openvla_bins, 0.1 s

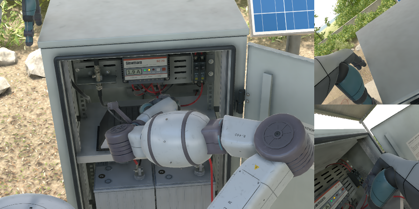R 14 -15 1598, 0 -30 95, 95 -29 -9, 0, tips 29 54 100, 26 60 154, 8 55 93. L -366 -219 1538, 4 85 53, 6 53 -85, 119, tips 21 14 152, 30 -130 154, 6 -130 154. Camera 2261, -4 -85 -53

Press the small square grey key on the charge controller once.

129 130 125 128 128 128 0 128 128 128 128 128 128 128 128 128 128 128 128 128 128 128 255 128 128 128 128 128 128 128 128 128
